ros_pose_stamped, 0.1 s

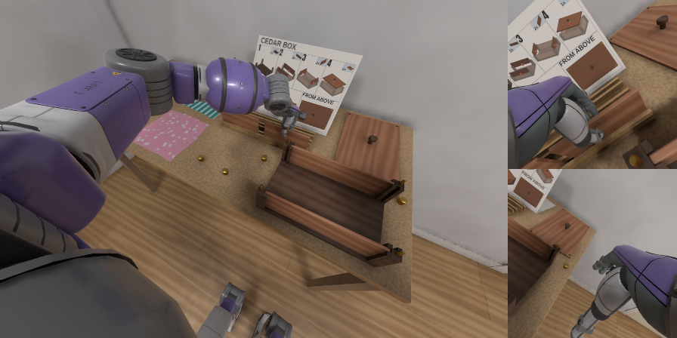R 396 -332 246, 0 0 -100, 100 0 0, 96, tips 15 -12 123, 21 106 124, 4 106 125, -13 107 122. L 634 159 84, 0 0 -100, -100 7 0, 23, tips 15 -28 124, 21 -66 125, 4 -66 125, -13 -66 122. Base. Head 29 54. Camera 145 35 517, 51 28 -81, 48 -88 0
right_pose: {position: {x: 0.3958, y: -0.3322, z: 0.2460}, orientation: {x: -0.707, y: -0.708, z: -0.001, w: 0.000}}
right_gripper: {position: 0.0960}
right_thumb: {thumb_x: 0.0150, thumb_y: -0.0120, thumb_z: 0.1231}
right_index: {index_x: 0.0211, index_y: 0.1056, index_z: 0.1242}
right_middle: {middle_x: 0.0040, middle_y: 0.1063, middle_z: 0.1253}
right_ring: {ring_x: -0.0125, ring_y: 0.1067, ring_z: 0.1216}
left_pose: {position: {x: 0.6336, y: 0.1589, z: 0.0837}, orientation: {x: -0.684, y: 0.730, z: 0.002, w: 0.001}}
left_gripper: {position: 0.0230}
left_thumb: {thumb_x: 0.0154, thumb_y: -0.0280, thumb_z: 0.1241}
left_index: {index_x: 0.0212, index_y: -0.0663, index_z: 0.1252}
left_middle: {middle_x: 0.0039, middle_y: -0.0657, middle_z: 0.1250}
left_ring: {ring_x: -0.0126, ring_y: -0.0662, ring_z: 0.1217}
base: {forward: 0.0000, left: 0.0000, turn_left: 0.000}
head: {pan: 0.499, tilt: 0.948}

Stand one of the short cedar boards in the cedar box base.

right_pose: {position: {x: 0.3958, y: -0.3322, z: 0.2459}, orientation: {x: -0.707, y: -0.708, z: -0.001, w: 0.000}}
left_pose: {position: {x: 0.6335, y: 0.1589, z: 0.0838}, orientation: {x: -0.684, y: 0.730, z: 0.002, w: 0.001}}
left_gripper: {position: 0.0203}
left_thumb: {thumb_x: 0.0154, thumb_y: -0.0300, thumb_z: 0.1240}
left_index: {index_x: 0.0212, index_y: -0.0643, index_z: 0.1252}
left_middle: {middle_x: 0.0039, middle_y: -0.0637, middle_z: 0.1250}
left_ring: {ring_x: -0.0126, ring_y: -0.0632, ring_z: 0.1217}
